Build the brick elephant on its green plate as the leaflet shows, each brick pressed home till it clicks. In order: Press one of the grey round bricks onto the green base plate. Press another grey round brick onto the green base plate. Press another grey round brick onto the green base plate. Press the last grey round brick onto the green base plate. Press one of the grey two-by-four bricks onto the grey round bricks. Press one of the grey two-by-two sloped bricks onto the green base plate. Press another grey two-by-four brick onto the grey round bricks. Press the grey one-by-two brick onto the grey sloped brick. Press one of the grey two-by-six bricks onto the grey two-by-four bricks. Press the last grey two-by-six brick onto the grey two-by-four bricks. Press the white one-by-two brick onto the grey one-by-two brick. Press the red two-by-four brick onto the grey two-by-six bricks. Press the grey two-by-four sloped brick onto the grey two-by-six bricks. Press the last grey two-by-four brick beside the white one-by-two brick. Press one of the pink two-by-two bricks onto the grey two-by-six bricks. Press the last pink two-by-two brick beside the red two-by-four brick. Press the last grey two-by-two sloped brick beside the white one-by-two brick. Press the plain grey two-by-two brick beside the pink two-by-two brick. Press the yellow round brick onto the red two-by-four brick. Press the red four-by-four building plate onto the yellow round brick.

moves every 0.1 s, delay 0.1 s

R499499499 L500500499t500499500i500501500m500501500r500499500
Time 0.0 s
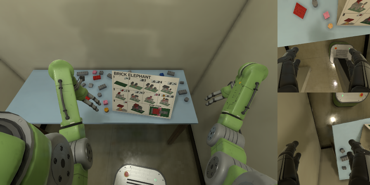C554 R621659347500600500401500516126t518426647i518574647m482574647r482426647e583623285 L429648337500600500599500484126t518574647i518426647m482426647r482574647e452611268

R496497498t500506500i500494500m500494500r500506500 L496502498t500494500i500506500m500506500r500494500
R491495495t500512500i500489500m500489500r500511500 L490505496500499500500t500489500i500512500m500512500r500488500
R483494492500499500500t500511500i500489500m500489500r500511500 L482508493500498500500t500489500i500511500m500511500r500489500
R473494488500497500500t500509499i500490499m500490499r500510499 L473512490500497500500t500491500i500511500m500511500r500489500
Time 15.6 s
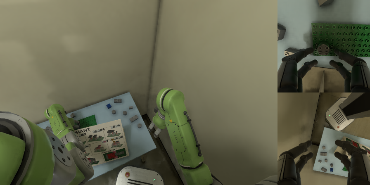C554 R529655309500600500425500434060t518462646i518537647m482537647r482462647e554617240 L385723327503600492592501539057t518536646i518464646m482472645r482528645e433634279

L517472508500507500500r500505500
L526473513500512500500m500497500r500503500
L534478517500517499500
L539484520500519499500
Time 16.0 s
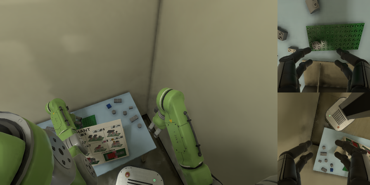C554 R529655309500600500425500434060t518462646i518537647m482537647r482462647e553617240 L392713331501600493595501530065t518540646i518460646m482461646r482539646e438633277

L541489521500519499500
L541494521500519499500
L542497521500519499500
L542498522500519499500
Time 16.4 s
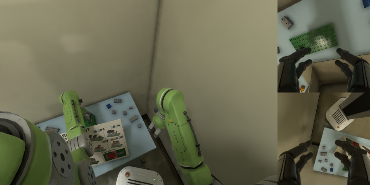C554 R529655309500600500425500434060t518462646i518537647m482537647r482462647e553617240 L409708341499600492600501501065t518540646i518460646m482460646r482540646e444633278

L542499522500519500500
L541501521500519500500
L541503521500519499500
L541506521500519499500
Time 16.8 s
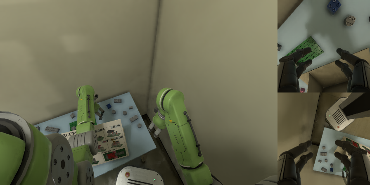C554 R529655309500600500425500434060t518462646i518537647m482537647r482462647e553617240 L427708351496600492596501472065t518540646i518460646m482460646r482540646e449632282

L540509520500518499500
L533513517500516499500
L526515514501513499500
L517515508501508499500
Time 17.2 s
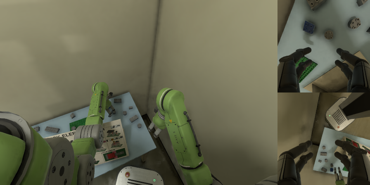C554 R529655309500600500425500434060t518462646i518537647m482537647r482462647e553617240 L443712360495600492585500447065t518540646i518460646m482460646r482540646e453631290

L508513503
L503508500
hold
Le500505500
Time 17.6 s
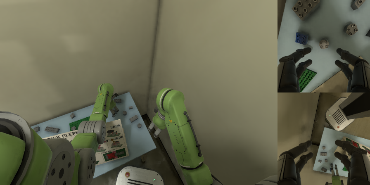C554 R529655309500600500425500434060t518462646i518537647m482537647r482462647e553617240 L448718362495600493581500441065t518540646i518460646m482460646r482540646e455631294

hold
hold
L500500500500497501500t500497500i500503500m500503500r500497500
L501502500500494501500t500492500i500508500m500508500r500492500
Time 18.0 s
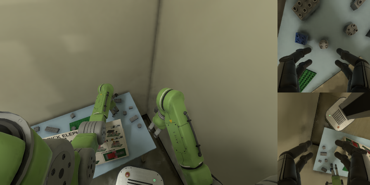C554 R529655309500600500425500434060t518462646i518537647m482537647r482462647e553617240 L448718363495600493581500441065t518540646i518460646m482460646r482540646e455632293

L502506500500493500500t500499500i500502500m500502500r500498500
L502510500500493500500t500492499i500512498m500512498r500488498
L501513500500495500500t500498500i500502500m500502500r500498500
L501515500500497500500t500496501i500504501m500504501r500496501
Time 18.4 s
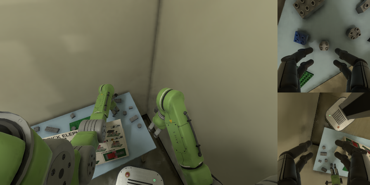C554 R529655309500600500425500434060t518462646i518537647m482537647r482462647e553617240 L449721363495600492586500450053t518535646i518466646m482466646r482534646e455631296

L501512500t500498500i500503500m500503500r500497500
L501509499t500487497i500520495m500520495r500480495
Lt500498500i500502500m500501500r500499500
L500500499t500494499i500508499m500507499r500493499
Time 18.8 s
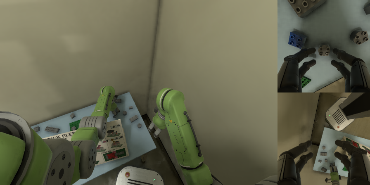C554 R529655309500600500425500434060t518462646i518537647m482537647r482462647e553617240 L449727363496600492588500452037t518528646i518475645m482475645r482525645e455631299

Lt500504502i500491503m500492503r500508503
Li500494501
Lt500499501i500500501m500500501r500500501
Lt500495500i500505500m500505500r500495500
